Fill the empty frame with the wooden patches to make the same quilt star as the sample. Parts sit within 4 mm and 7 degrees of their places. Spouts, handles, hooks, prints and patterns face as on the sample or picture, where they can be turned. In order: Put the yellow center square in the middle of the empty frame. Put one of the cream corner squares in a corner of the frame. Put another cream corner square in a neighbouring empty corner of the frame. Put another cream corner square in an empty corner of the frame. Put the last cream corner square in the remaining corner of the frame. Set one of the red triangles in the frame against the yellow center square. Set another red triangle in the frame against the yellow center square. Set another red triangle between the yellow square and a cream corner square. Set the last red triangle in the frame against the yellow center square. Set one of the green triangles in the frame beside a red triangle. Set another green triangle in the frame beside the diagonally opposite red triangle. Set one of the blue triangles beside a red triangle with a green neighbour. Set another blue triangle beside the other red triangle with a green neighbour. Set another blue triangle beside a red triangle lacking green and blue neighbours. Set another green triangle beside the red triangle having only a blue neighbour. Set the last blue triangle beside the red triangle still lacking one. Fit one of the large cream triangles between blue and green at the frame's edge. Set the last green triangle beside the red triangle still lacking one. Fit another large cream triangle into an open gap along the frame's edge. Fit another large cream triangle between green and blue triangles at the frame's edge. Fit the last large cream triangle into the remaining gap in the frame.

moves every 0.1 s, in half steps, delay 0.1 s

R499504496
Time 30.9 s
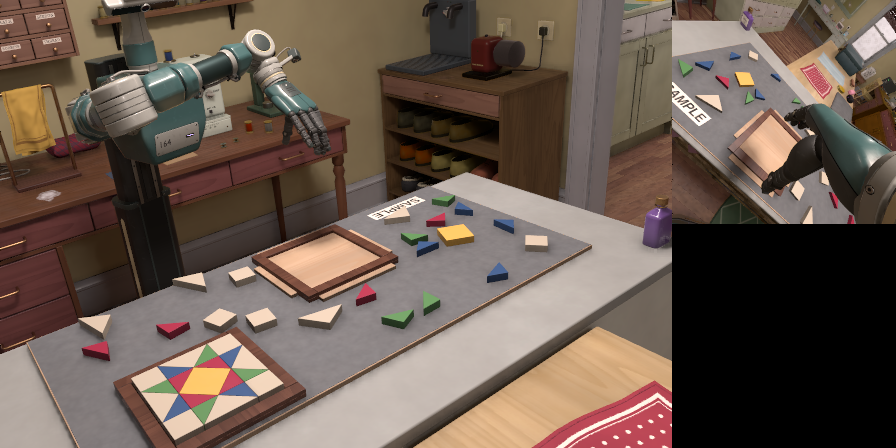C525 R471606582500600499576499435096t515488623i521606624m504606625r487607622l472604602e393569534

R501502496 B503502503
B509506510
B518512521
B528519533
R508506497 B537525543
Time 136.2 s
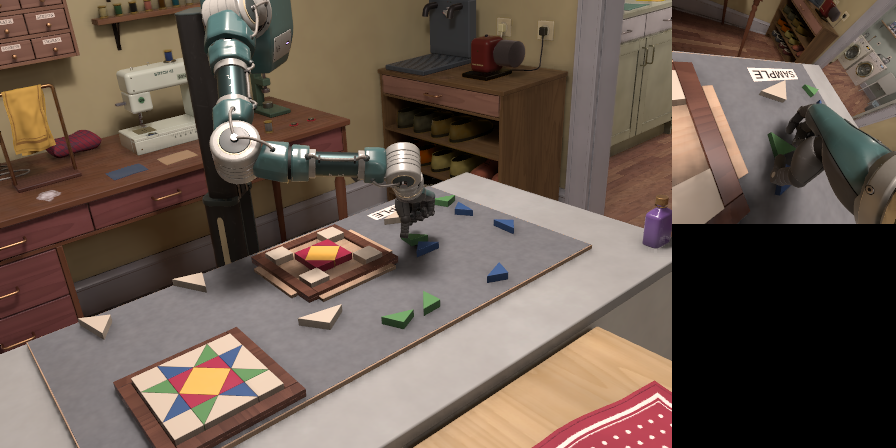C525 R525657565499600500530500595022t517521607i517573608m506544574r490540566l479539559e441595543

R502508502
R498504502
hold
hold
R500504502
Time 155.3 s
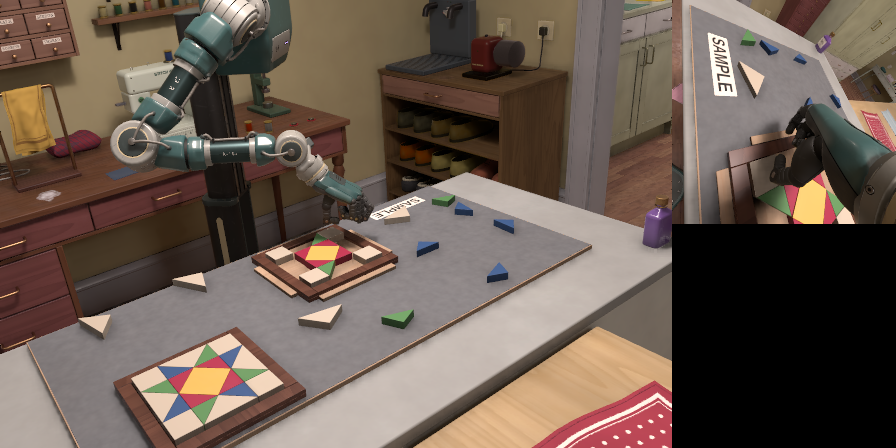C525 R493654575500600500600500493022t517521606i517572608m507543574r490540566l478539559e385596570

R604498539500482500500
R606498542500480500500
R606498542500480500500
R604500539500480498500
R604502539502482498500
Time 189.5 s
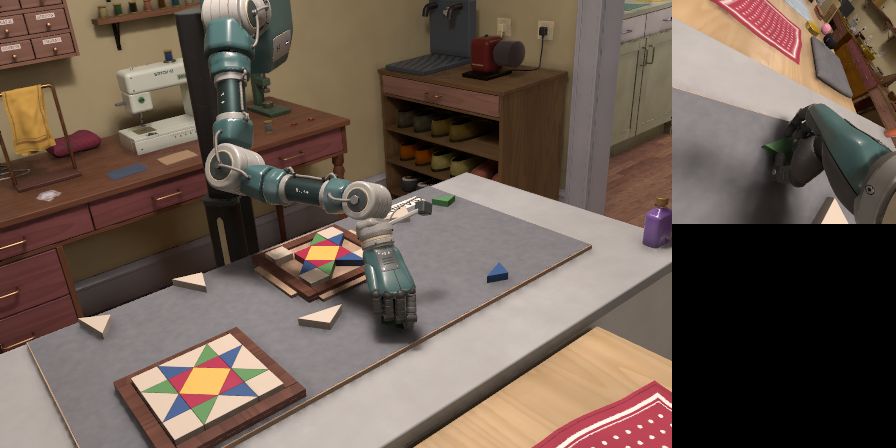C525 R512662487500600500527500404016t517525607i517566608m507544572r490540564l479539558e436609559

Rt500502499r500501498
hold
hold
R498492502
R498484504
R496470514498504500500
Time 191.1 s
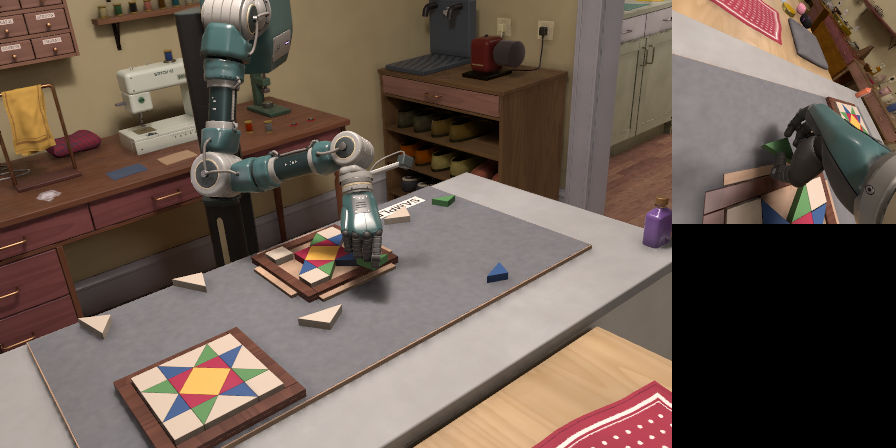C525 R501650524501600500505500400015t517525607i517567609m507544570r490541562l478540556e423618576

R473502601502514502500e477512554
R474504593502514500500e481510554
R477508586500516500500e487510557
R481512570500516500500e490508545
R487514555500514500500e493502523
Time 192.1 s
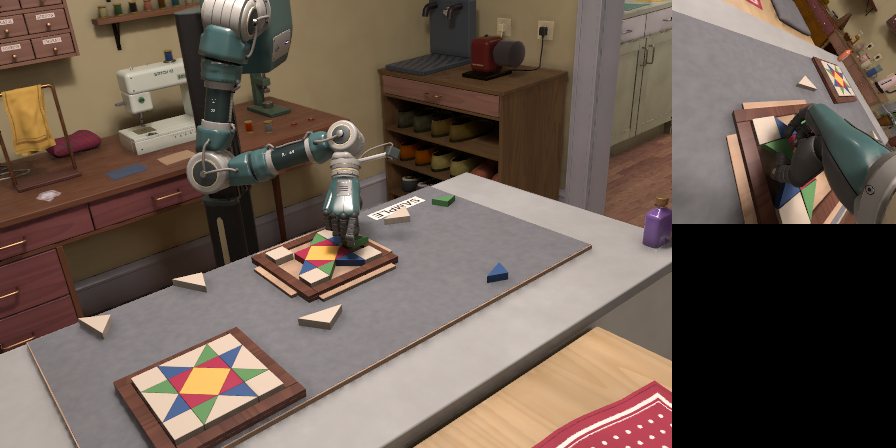C525 R493654553500600500484500401015t517525607i517567609m507544570r490541562l478540556e416621593

hold
hold
R500506502500498500500
R500512502
R498514502498498500500
R500510500
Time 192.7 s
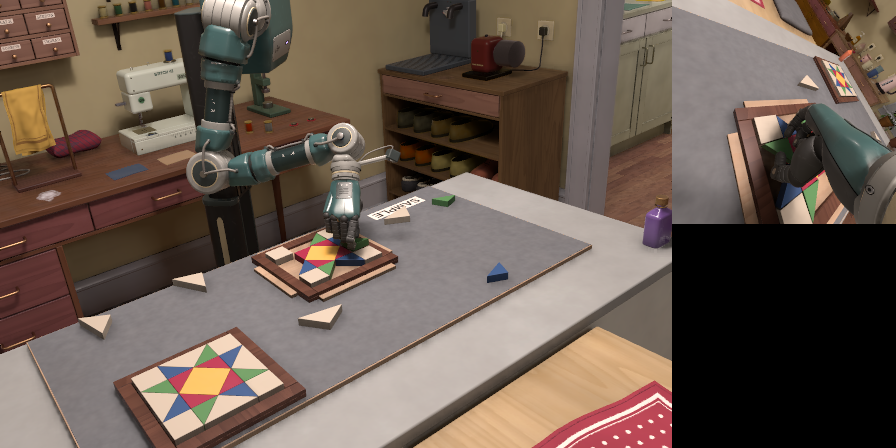C525 R493656553499600500485500401015t517525607i517567609m507544570r490541562l478540556e416621593

R498506498
R497502496
R496502498
R498502500
R498502500
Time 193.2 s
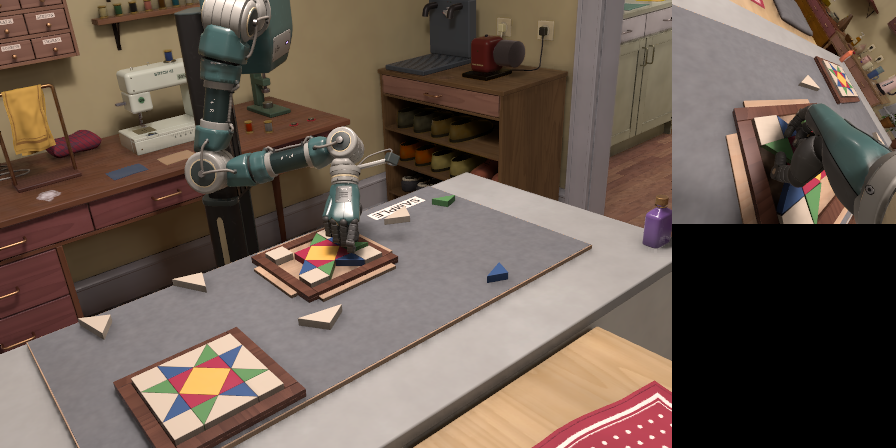C525 R493658552500600500486500401015t517525607i517567609m507544570r490541562l478540556e415621593

R500502502
R500504502
hold
hold
hold
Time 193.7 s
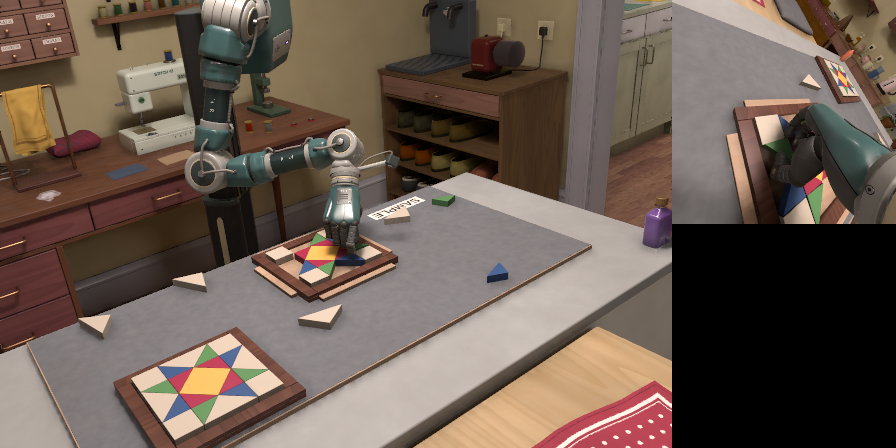C525 R493658552500600500486499401015t517525607i517567609m507544570r490541562l478540556e415621593

R500500502t500501500i501498499
Rt499500500i500499500
Rt500499500i500501500
Rt500498500i500502500
Rt500497500i500503500
Rt500499500i499503500m500500501r500500501l500500501
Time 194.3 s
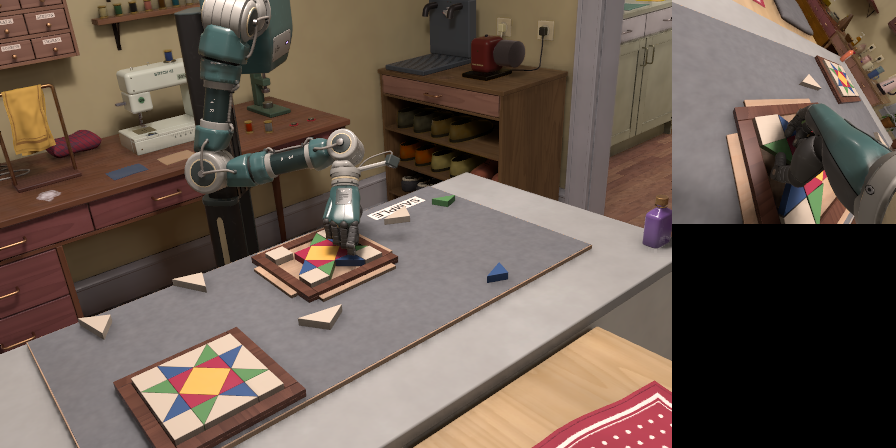C525 R493659552500600500485499401017t517524607i517567609m507544570r490541562l478540556e415621593

Rt500501499i500502499m500500503r500500502l500500502
Ri500501499
R498494502r500500502
R498486502m500500501r500500502
R510482497500496500500t499497500i499503500m500500501l500499501
R534482486500488500500r500499501
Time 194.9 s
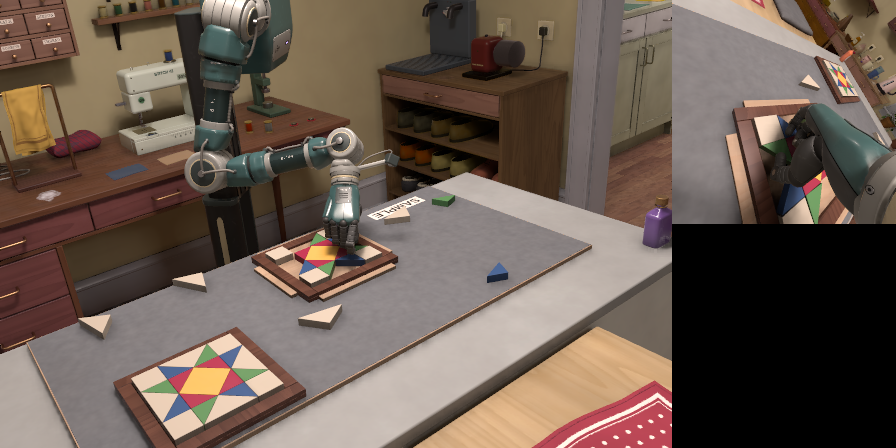C525 R493657552500600500485500401018t517524606i517570608m507544573r490541564l478540558e415621593

R560484475500476500500m499500501r500499501
R577486467500468500500t500499500l501500501e544496443
R589488463500462500500m500500501
R596492458500460498500
R600494456500460498500
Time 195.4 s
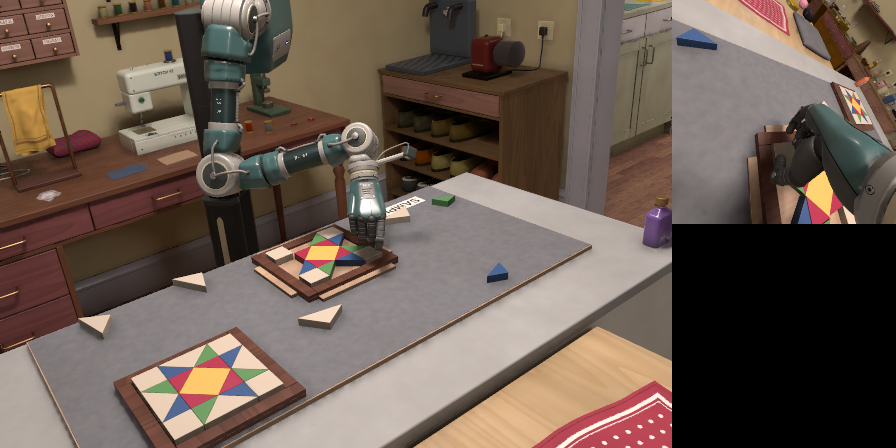C525 R506654547499600500503500400022t516521606i516573608m506543574r490540566l479539559e425620583

R600496456500460498500
R600498456500460498500
R600500458500460498500e565474448
R600502458500460498500e569470450
R600502456498460498500e572466457
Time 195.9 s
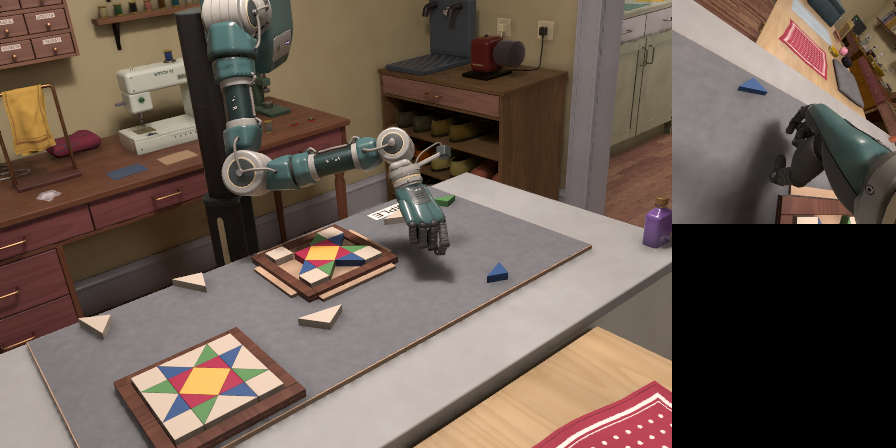C525 R534653534499600500541500409022t516521606i516573608m506543574r490540566l479539560e442616570

R596506458498460498500
R589508463500460498500
R576510469500460498500
R560512475500462498500
R538514485498466498500
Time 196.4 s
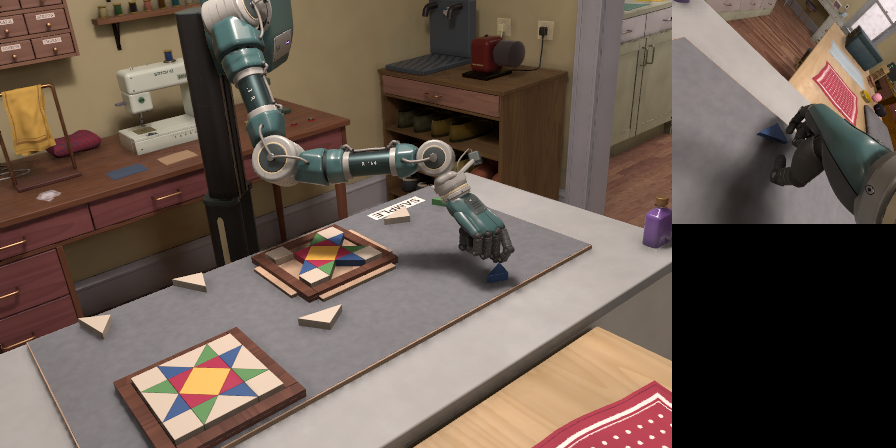C525 R559655524499600500570501429022t516521606i516573608m506544574r490540566l479539560e460607562

R521514493498476498500
R508512501500486498500
hold
hold
R498498502
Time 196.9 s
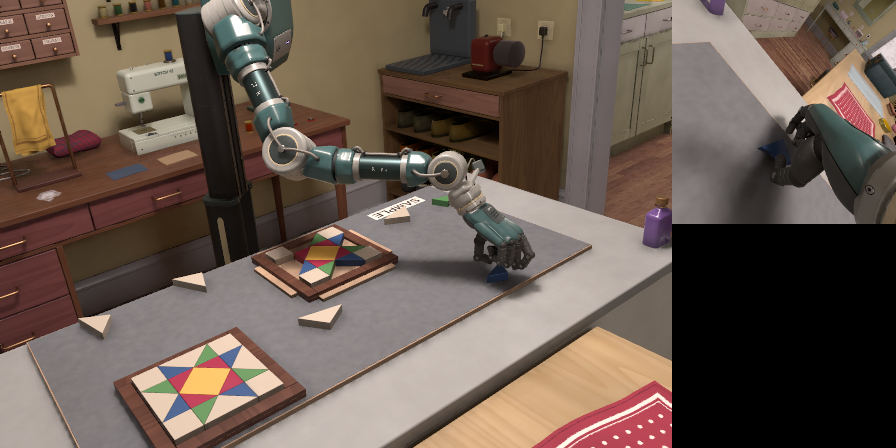C525 R564659521500600500582500443023t516521606i516573608m506544574r490540566l479539560e465604560

hold
R498502502500498500500
R498508504
R498514504500498500500
R498514504
R498508504
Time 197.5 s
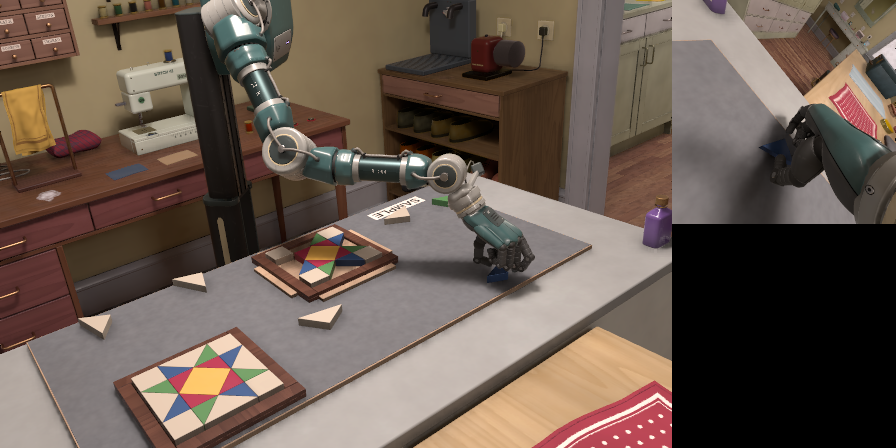C525 R564660521500600500583500444023t516521606i516573608m506544574r490540566l479539560e465604560

hold
hold
Rt500503500i500497500
Rt501505500i501495500
Ri501495500
Ri501495500
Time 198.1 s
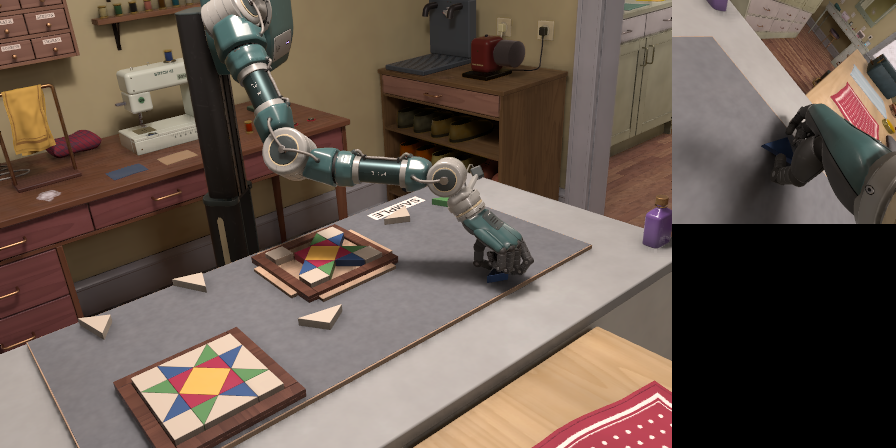C525 R564662521500600500583500444019t517523606i517571608m506544574r490540566l479539560e465604560

Ri500495500
Rt500497500i500499500
Rt499499499i500498499m500500498r500501499l500500499
Ri500499499m500500497r500500498l500500498
Rt500502500i500497499m500500497r500500497l500500497
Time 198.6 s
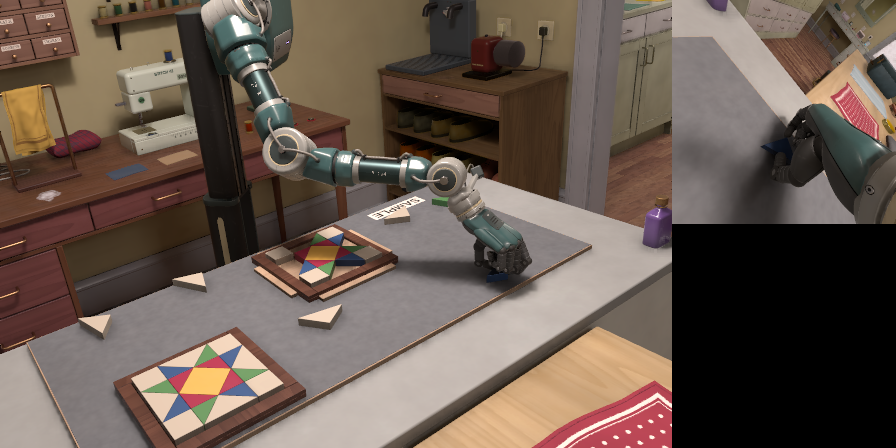C525 R564662521500600500583500444016t517524606i517566608m507544574r490540566l479539559e465604560

Rm500500497r500500497
hold
Rr500501499
R500500502m500500499l500501499
Rt500501499
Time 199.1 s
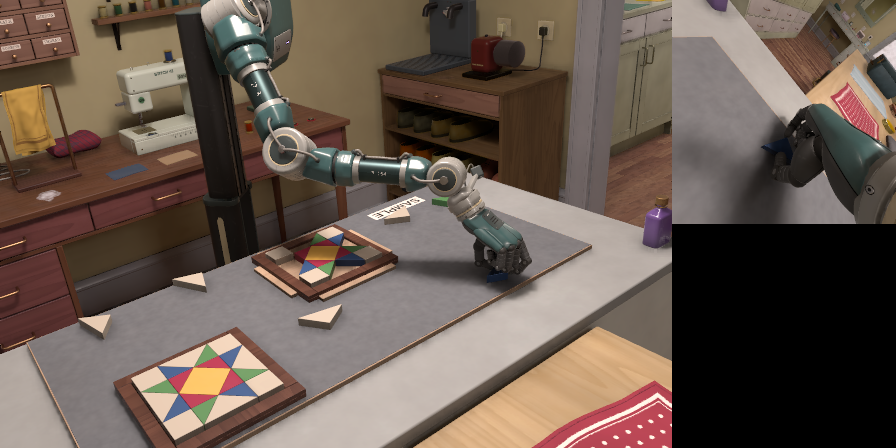C525 R564661521500600500583500444016t517525607i517566608m507544570r490540562l479539557e465604560

hold
R498498504
R498492504
R496482503
R483470508498506500500
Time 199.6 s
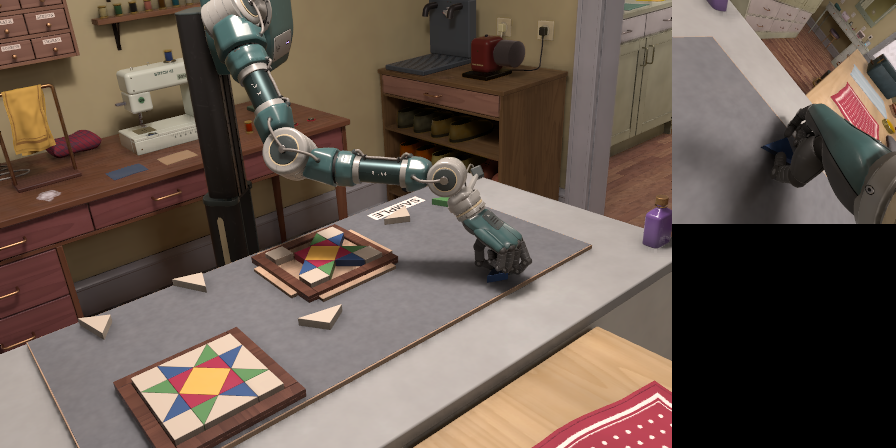C525 R564661521500600500583500444016t517525607i517566608m507544569r490541562l479540556e465604560

R464466514498512500500
R438468524500520500500
R419472532500526500500
R406478539500530500500
R400482542500530502500
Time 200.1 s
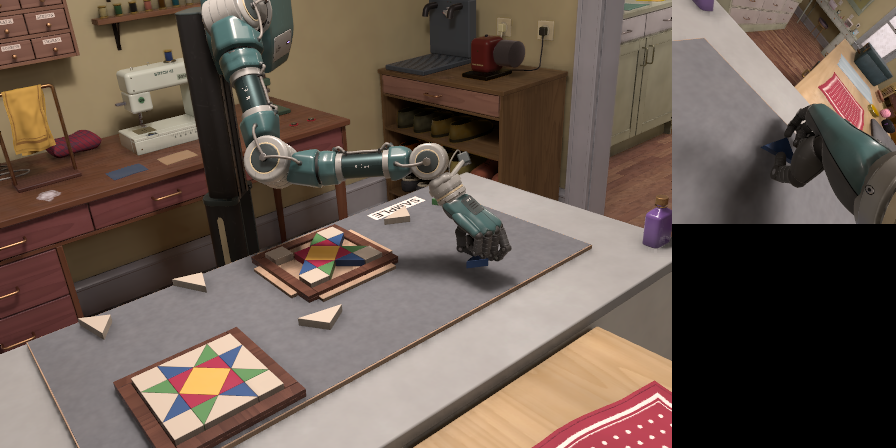C525 R553654525500600500575499434016t517525607i517566608m507544569r490541562l479540556e452608560

R396488543502530502500
R394490545502530502500e414516523
R394494545500530500500e414514527
R394494543500530500500
R394496543500530502500
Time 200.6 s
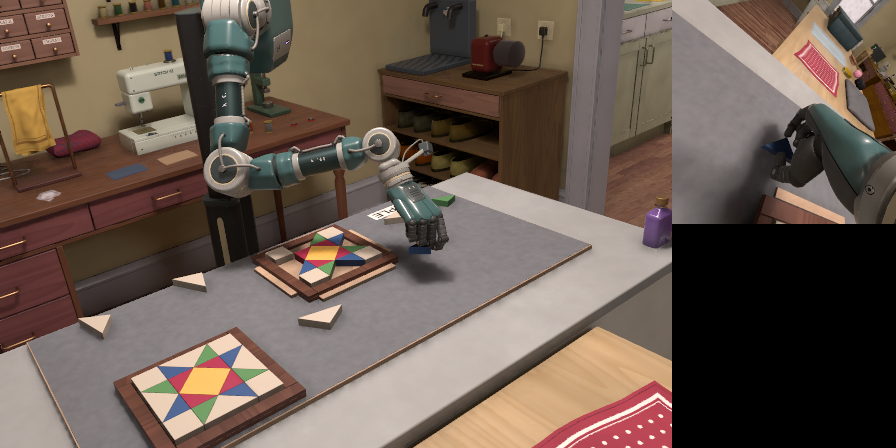C525 R527651535501600500555499416016t517525607i517566608m507544569r490541562l479540556e430613566

R394496543500530502500
R394500545502530502500
R394500543502530502500e421494550
R394502543500530502500e421490554
R394502543500530502500e420486560
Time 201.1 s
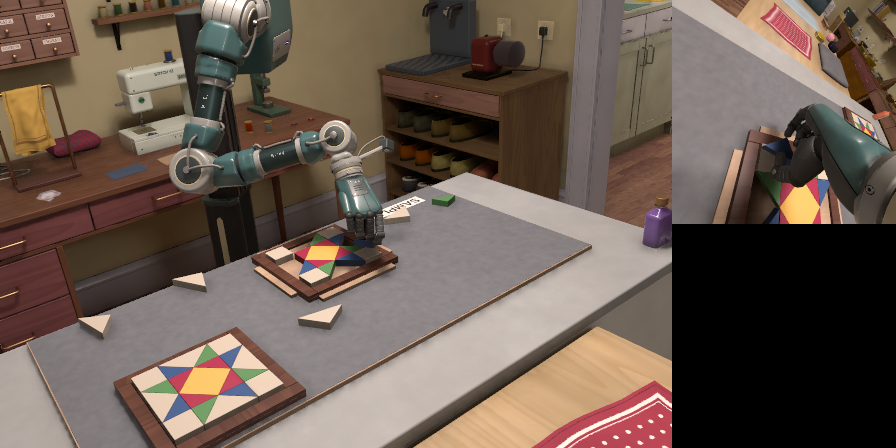C525 R500650545500600500531500405016t517525607i517566608m507544569r490541562l479540556e409615578

R394504545500530502500e421482567
R396504543500530500500e423474567
R404508540500530500500e431472568
R413508535500530502500e443472565
R430510529500530502500e461478556
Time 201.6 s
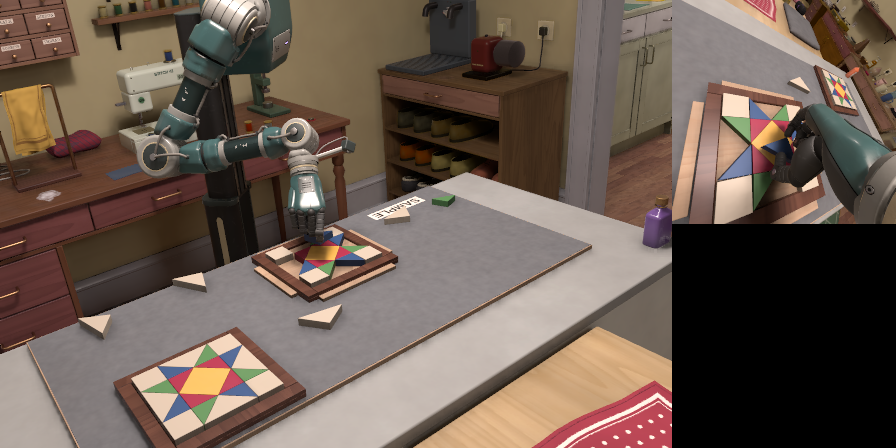C525 R473651555501600500505500400016t517525607i517566608m507544569r490541562l479540556e389609595

R447512523500528502500e474482533
R470514514500522500500e485490508
R485514508500514500500e495496495
Re499500494
R500502502502502502500
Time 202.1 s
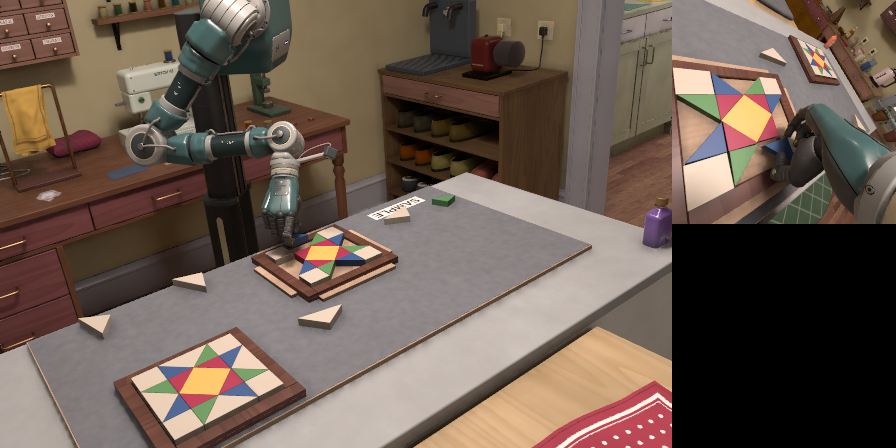C525 R460654560501600499484500401016t517525607i517566608m507544569r490541562l479540556e382605602

R502500502
hold
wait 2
R502500502
R504500501
hold
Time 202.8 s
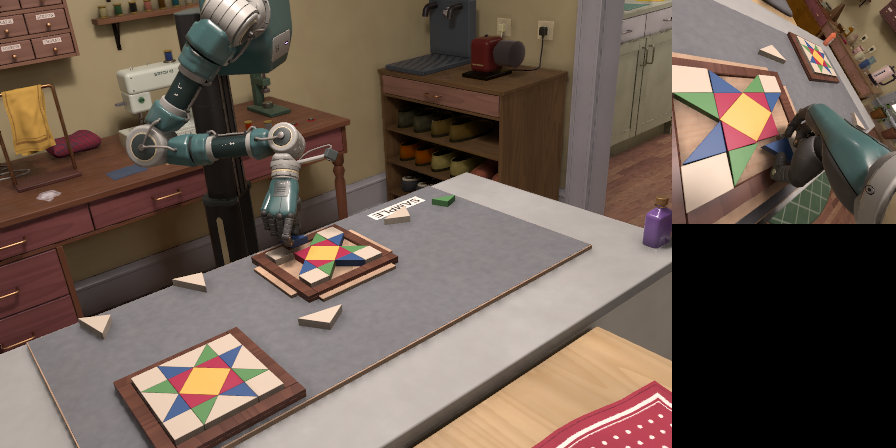C525 R460654560500600500483500402016t517525607i517566608m507544569r490541562l479540556e382605602

hold
hold
R502508502
R502514502
R502514502
R502510500
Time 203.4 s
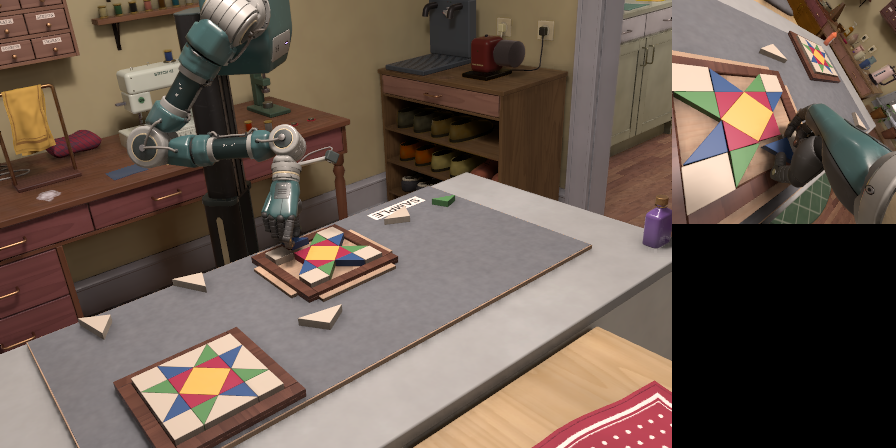C525 R460656559500600500483500402016t517525607i517566608m507544569r490541562l478540556e383606602

R502506496
R503502494
R505500493
R505500493
R505502495
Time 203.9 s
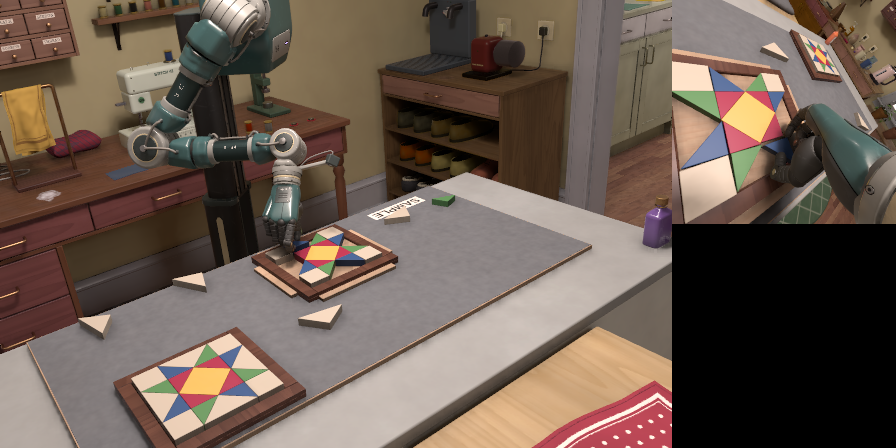C525 R461657558500600500483500402016t517525607i517566608m507544569r490541562l479540556e383606601

hold
R502502500
R500504500
hold
R502504502
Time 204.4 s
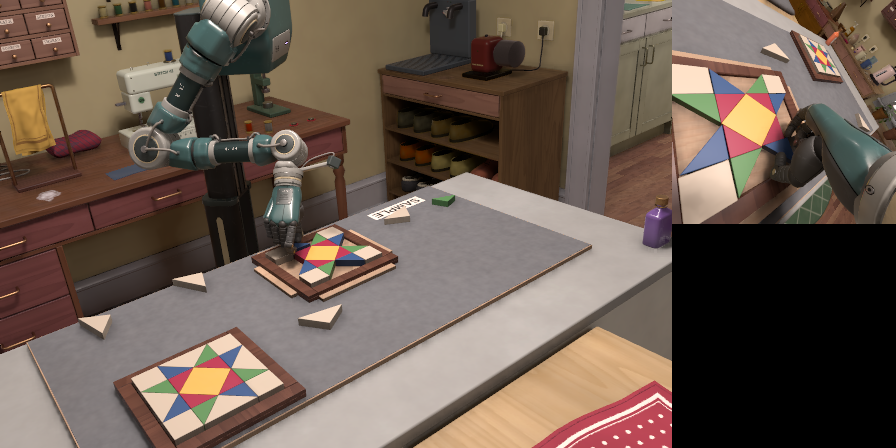C525 R461658557500600500483500402016t517525607i517566608m507544569r490541562l479540556e384607601

R502504502
hold
hold
hold
Ri500499500
Rt500499500i500499500
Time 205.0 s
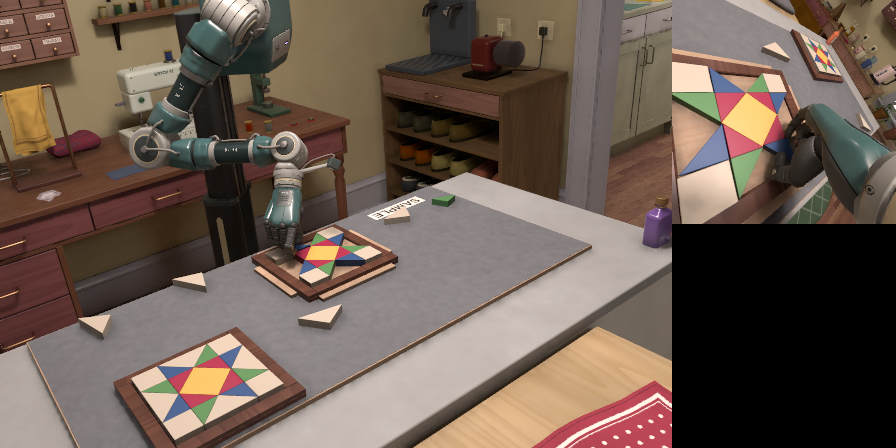C525 R461659557500600500483500402016t517525607i517566608m507544569r490541562l479540556e384607601

Ri500501500
Rt500498500i500502500
Rt500498500i500503500
Rt500499500
hold
hold
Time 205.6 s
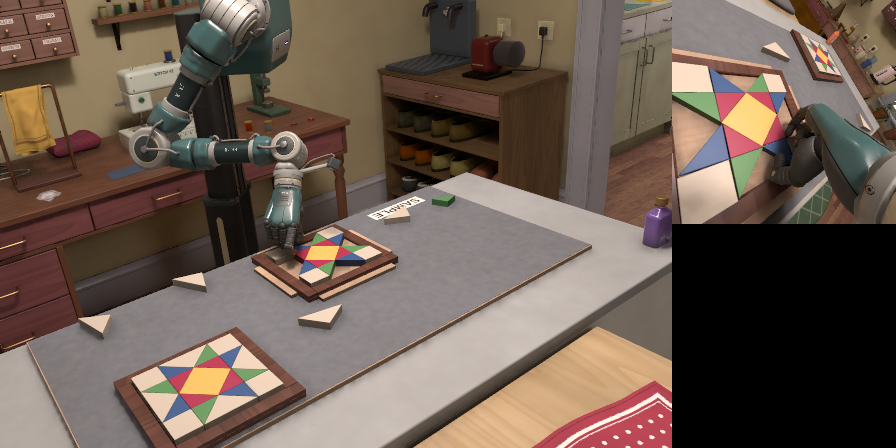C525 R461659557500600500483500402019t517522607i517569608m507544569r490541562l479540556e384607601

R502494502
R502486502i499501500
R489482495498502500500t499496500i499507500m500500502r500500501l500500501e489488495
R466484482498506500500t498492502i498510501m500500503r500500502l500499502e472474494
R442486468500510500500m500500504l500499503e458462497
R424488460500512500500r500500502e449454502
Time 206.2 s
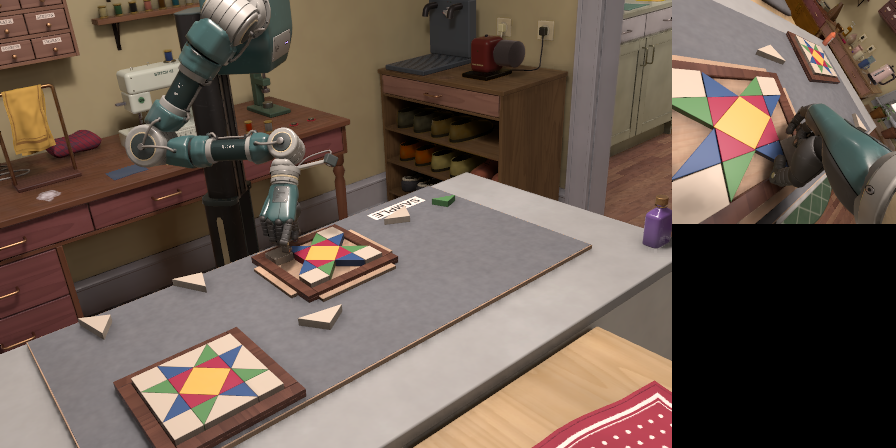C525 R458656555500600500481500402026t516519607i516575608m507543571r491541563l478540557e381604600

R413488453500514500500r500500502
R406490448500514500500m500500501l501500501
R402494447500514500500
R400496445498514500500e457442509
R400498445498514502500e461444505
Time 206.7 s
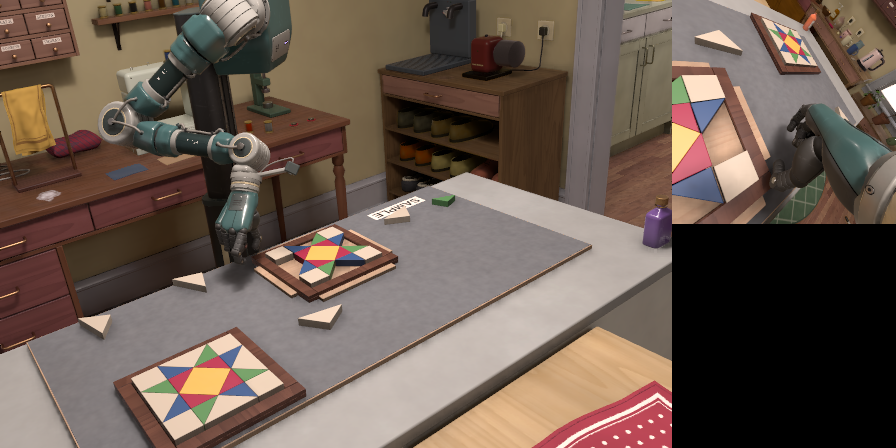C525 R436654542500600500470501405032t515515609i516579609m507543574r491541565l479539559e369591602

R402498445500514502500e469452502
R402498445500514500500
R402500445498516500500e489482521
R400500447498516502500e494490517
R402502447500514502500
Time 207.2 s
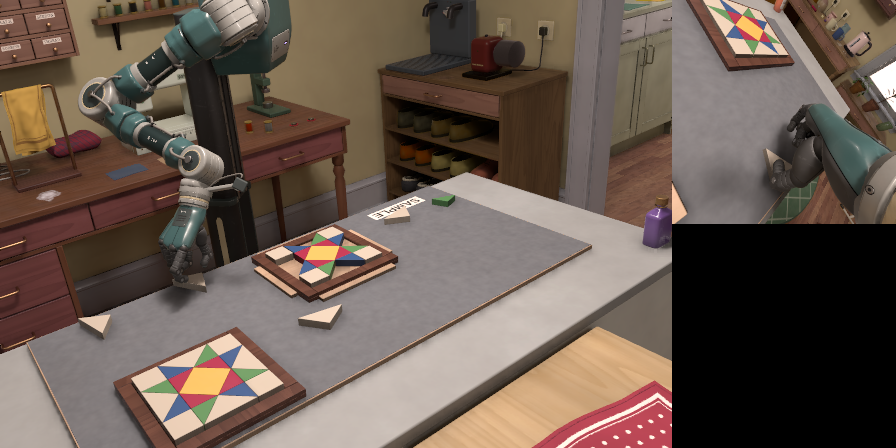C525 R410653527501600500458500409032t515515609i516579609m507543574r491541566l479539559e361580605

R402502445500514502500e497494496
R402504443498514500500e513524508
R406508448498514500500e519534506
R413510455500514502500
R426510460500516502500
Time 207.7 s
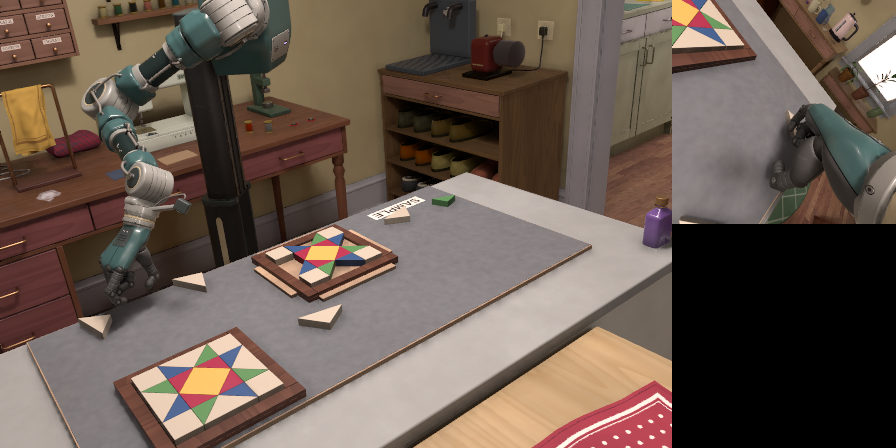C525 R384655513501600500447500416032t515515609i516579609m507543574r491541566l479539559e362582607

R442510466498516502500e507512475
R461512477498512502500e516526486
R481514490500508502500e519532494
R494512499500506500500e516526498
hold
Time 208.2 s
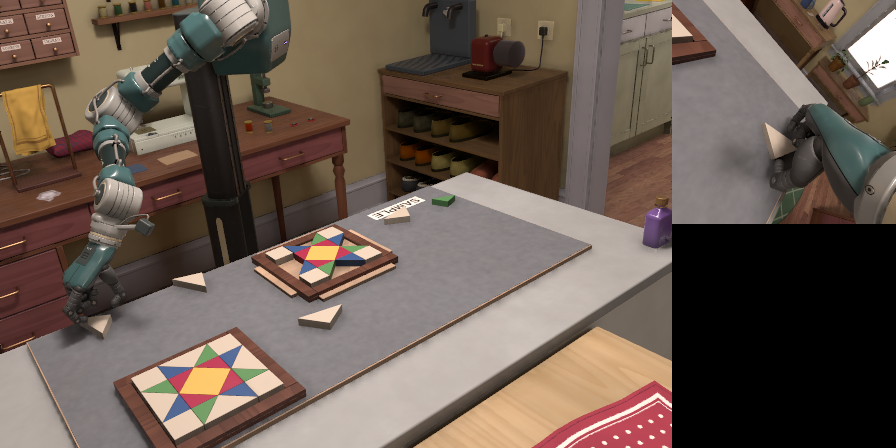C525 R371658504500600500437500422032t515515609i516579609m507543574r491541566l479539559e365586603

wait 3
R504498501
hold
R504498501
R504498501
hold
hold
R504506501
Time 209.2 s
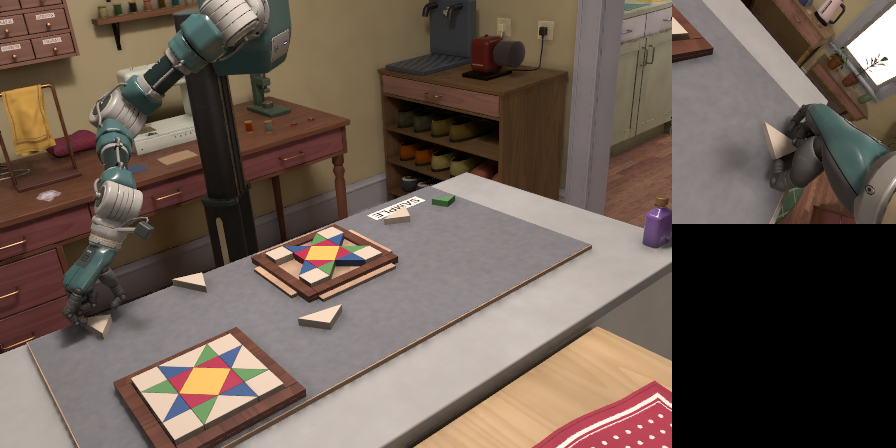C525 R371659504500600500436500423032t515515609i516579609m507543574r491541566l479539559e366588603

R502512500
R502514502
R502512502
hold
hold
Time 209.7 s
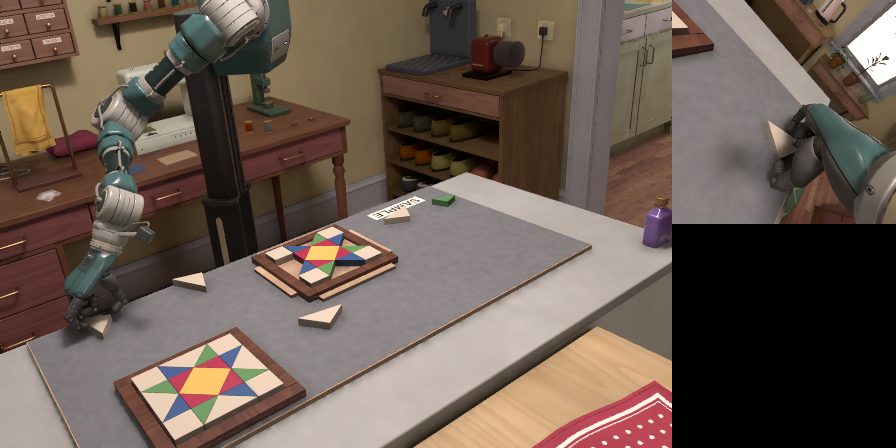C525 R371662504500600500436500423032t515515609i516579609m507543574r491541566l479539559e367589602

hold
Rt501504498i501495499
hold
Rt501504498i501496499
Rt501504499i501496499
Rt501504500i501495500
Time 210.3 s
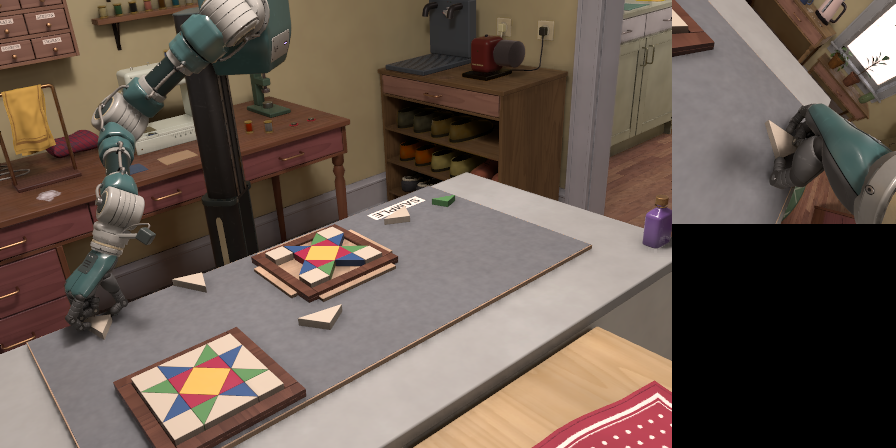C525 R371662504500600500436500423026t516519607i517574608m507543574r491541566l479539559e367589602

Rt500504500i500495500
Rt500501499i500498499
Ri500498498m500500497r499500498l500500498
Rr499500497
Rm500500497l500500497
Rm500500497r500500497
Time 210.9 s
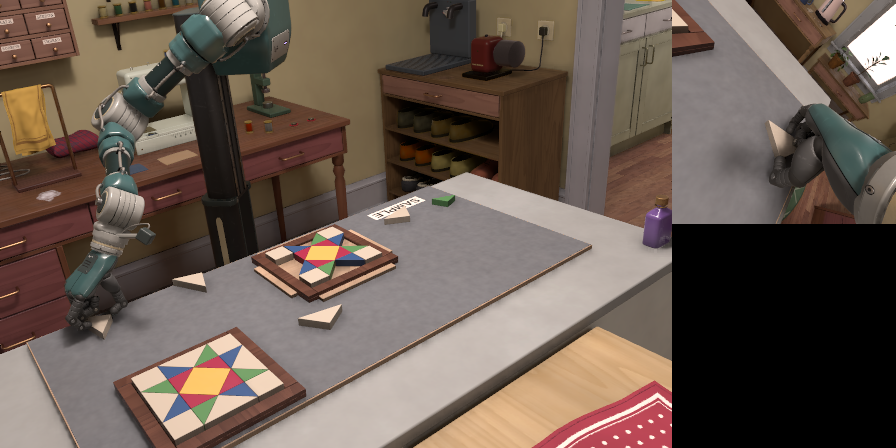C525 R371662504500600500436500423025t517519606i516574607m507544571r490541563l479539557e367589602

hold
hold
R502492502t499501500m500500499r500501499l500501499
R506482503
R519472510500492502500
R536468519500484502500
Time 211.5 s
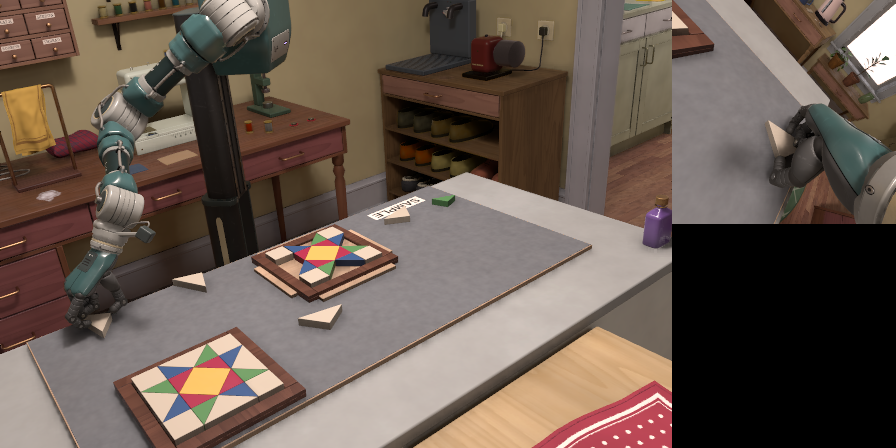C525 R371660504500600500436500423025t516519607i516574607m507544568r490541561l478540555e367588603

R549472524500472500500
R555480525500466500500
R557486527500462500500
R559488528500460500500e495490524
R559490528500460498500e497494522
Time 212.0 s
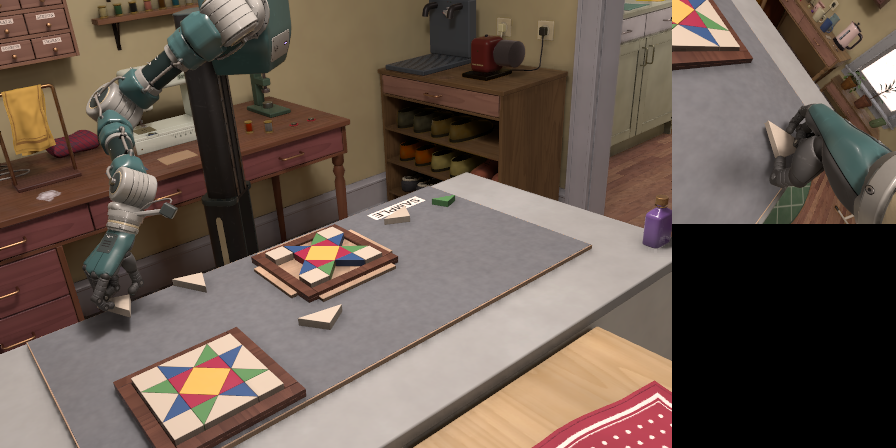C525 R382654510500600499456499410025t516519607i517574607m507544568r490541561l478540555e363583608

R559490526500462498500e494488513
R557492527500462500500e496492514
R557494527500460500500e498492512
R559494528500460500500
R557494527500462500500e492484499
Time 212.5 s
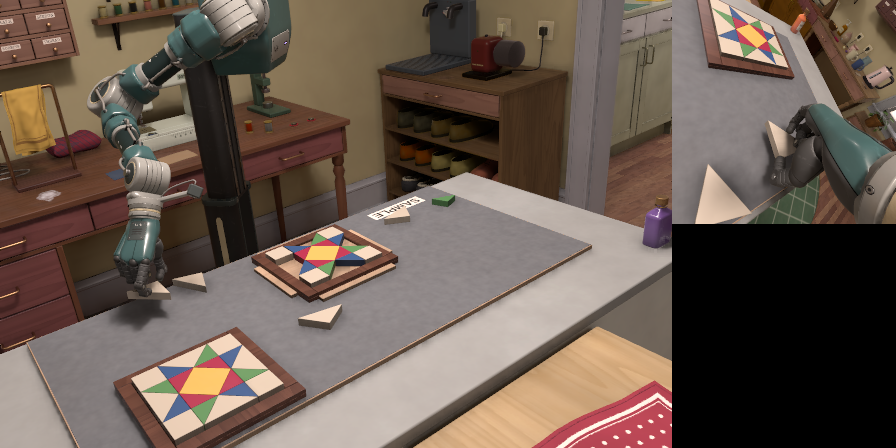C525 R397652517500600500490500400025t516519607i517574607m507544568r490541561l478540555e362582614

R557496525500462500500e494492499
R559496526500462498500e491486493
R559496528500460500500e486474482
R559496528500460500500e488478480
R559496528500462500500e494490483
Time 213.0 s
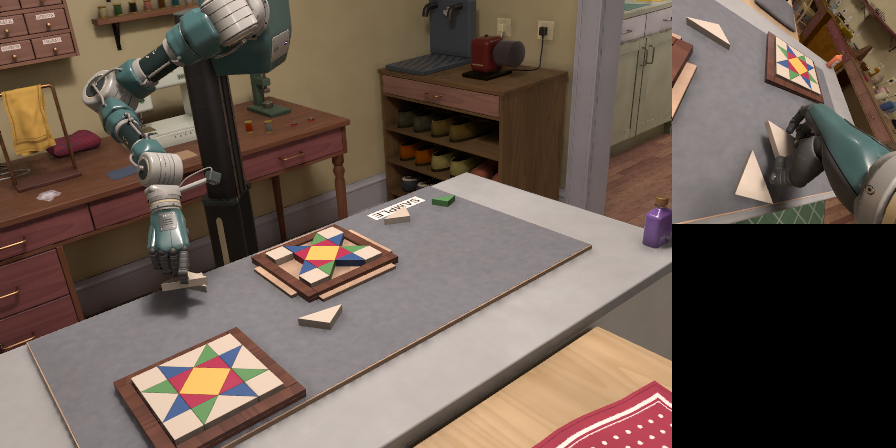C525 R411651524500600499525499403025t516519607i517574607m507544568r490541561l478540555e360577613

R559496528500462500500e496494483
R557498527502462500500e498498482
R559498528502460498500e499498478
R559498528500460498500e500498472
R559498528500462500500e496494467
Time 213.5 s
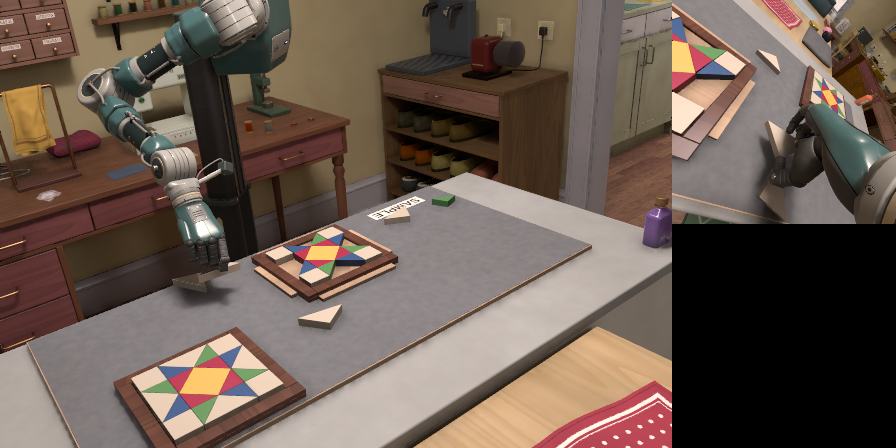C525 R425651531500600500556500417025t516519607i517574607m507544568r490541561l478540555e360576610

R557498527500462500500e500500466
R559498528500460500500e506510470
R559498528500460500500e513522477
R559498528500462500500e516530482
R559500528500462500500e520536482
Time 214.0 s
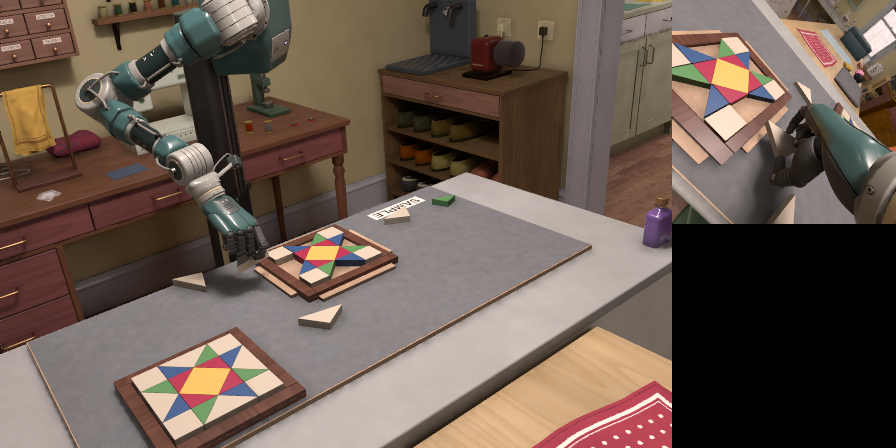C525 R440650538500600500581500442025t516519607i517574607m507544568r490541561l478540555e361578603

R559500528500462500500e526542483
R559500526500460500500e530546484
R559500526500460500500e536550484
R559500528502462500500e535544476
R559500528502462500500e525528459
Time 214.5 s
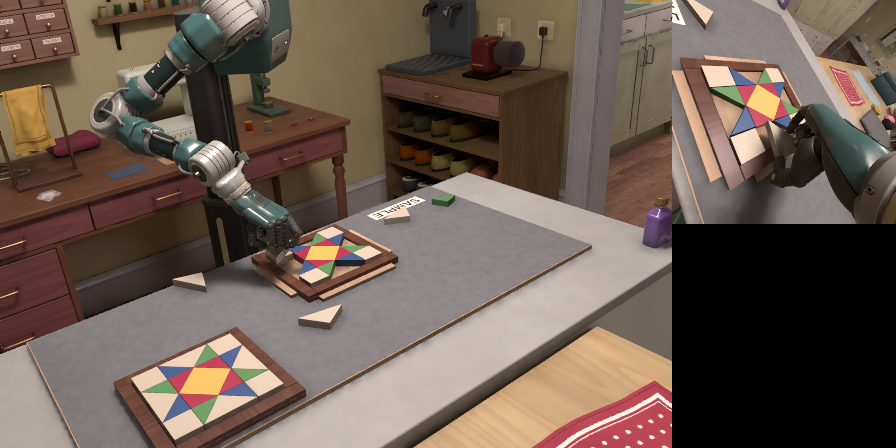C525 R454650544500600499596500473025t516519607i517574607m507544568r490541561l478540555e368590600

R557500527500462500500
R557502525500460500500
R557502527500460500500
R559502528500462500500
R559502528500462500500
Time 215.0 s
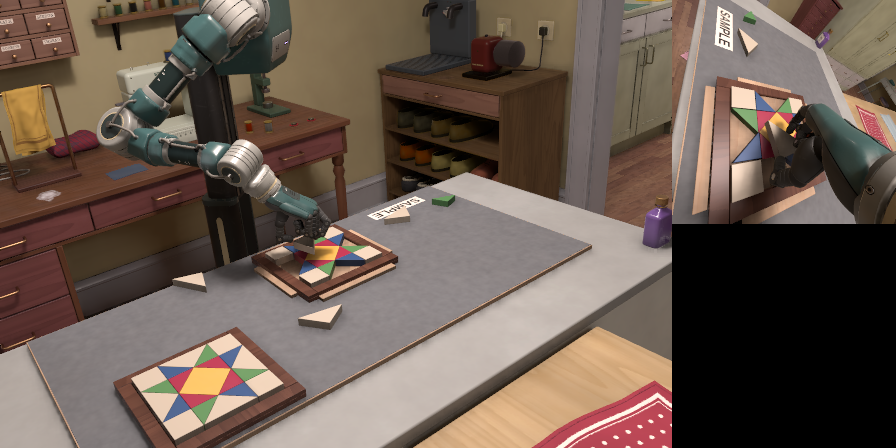C525 R468651551500600500600500508025t516519607i517574607m507544568r490541561l478540555e374594587

R559502528500462500500
R557504527500462500500
R557504527502462500500
R555506527502460500500e555514445
R551508525500462498500e554514452
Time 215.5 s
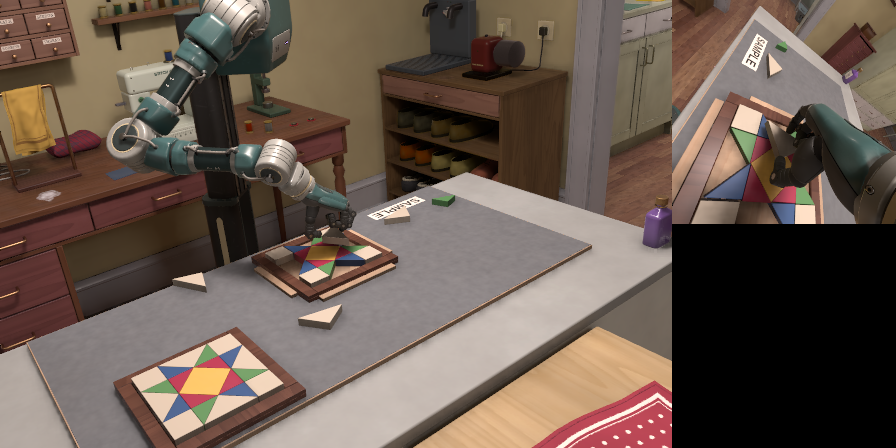C525 R483652558499600499591501541025t516519607i517574607m507544568r490541561l478540555e385596570

R536512519500472498500
R519512510500482500500
R505506507
hold
hold
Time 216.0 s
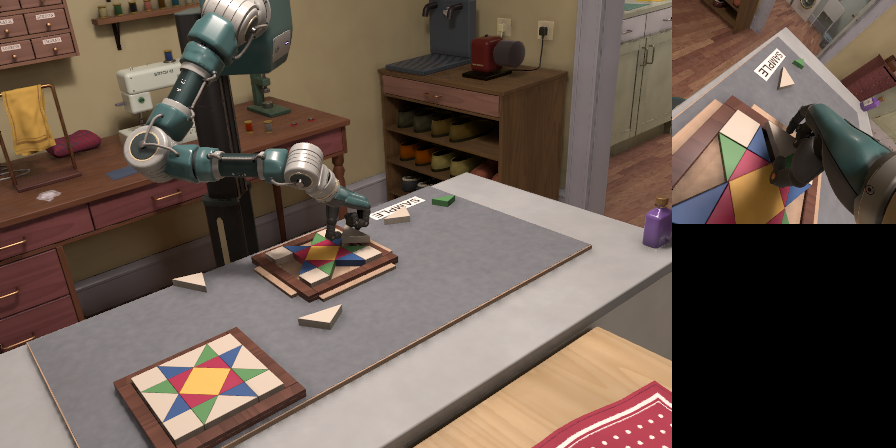C525 R491654562500600500580501560025t516519607i517574607m507544568r490541561l478540555e394598563

hold
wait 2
R500500502500498500500
R498502504
hold
hold
